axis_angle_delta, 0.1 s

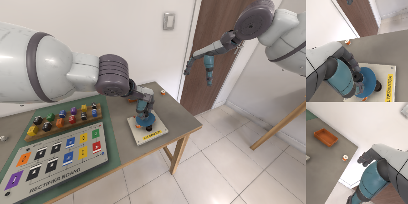R 627 -403 210, 0 0 -100, 98 18 0, 119, tips 21 -14 152, 30 130 154, 6 130 154. L 588 -114 94, -1 1 -100, -70 71 1, 30, tips 22 -32 153, 30 -82 154, 6 -82 153. Base. Head -20 39. Camera 256 -29 432, 73 -27 -63, -35 -94 0

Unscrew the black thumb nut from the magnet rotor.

right position: 0.0 0.0 0.0; thumb: 0.0 0.0 0.0; index: 0.0 0.0 0.0; middle: 0.0 0.0 0.0
left position: 0.0 0.1 0.1; rotation: -0.04 -0.02 -1.00 17.5; gripper: 2.9; thumb: 0.0 0.0 0.0; index: 0.0 0.1 0.0; middle: 0.0 -0.1 0.0
base: 0.0 0.0 0.0
